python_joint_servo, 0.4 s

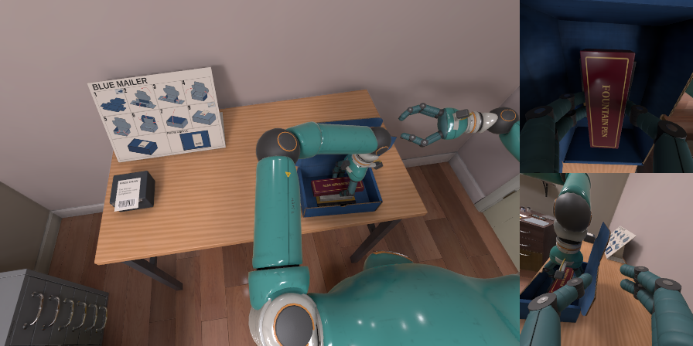R joints 52 69 -23 91 145 -58 -7, 543 -184 243, 18 97 -17, 91 -10 41, 39, tips 0 -29 146, 12 27 147, -12 28 146. L joints 119 26 -99 85 103 -79 80, 465 -12 63, 0 20 -98, -100 0 0, 46, tips 0 31 145, 12 -32 146, -12 -32 147. Torso joints 435. Base. Camera 40 252 880, 52 0 -85, -8 -100 -5
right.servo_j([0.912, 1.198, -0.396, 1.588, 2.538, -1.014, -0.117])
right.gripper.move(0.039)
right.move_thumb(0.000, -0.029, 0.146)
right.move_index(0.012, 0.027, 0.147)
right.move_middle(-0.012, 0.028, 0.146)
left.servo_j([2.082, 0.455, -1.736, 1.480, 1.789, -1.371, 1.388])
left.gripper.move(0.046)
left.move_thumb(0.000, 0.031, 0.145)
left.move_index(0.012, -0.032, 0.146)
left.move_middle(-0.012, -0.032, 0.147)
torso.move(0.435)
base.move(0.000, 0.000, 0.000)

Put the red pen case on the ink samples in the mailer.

right.gripper.move(0.040)
right.move_index(0.012, 0.028, 0.147)
right.move_middle(-0.012, 0.028, 0.147)
left.servo_j([2.058, 0.446, -1.746, 1.477, 1.765, -1.350, 1.396])
left.gripper.move(0.031)
left.move_thumb(0.000, 0.016, 0.141)
left.move_index(0.012, -0.021, 0.144)
left.move_middle(-0.012, -0.017, 0.144)
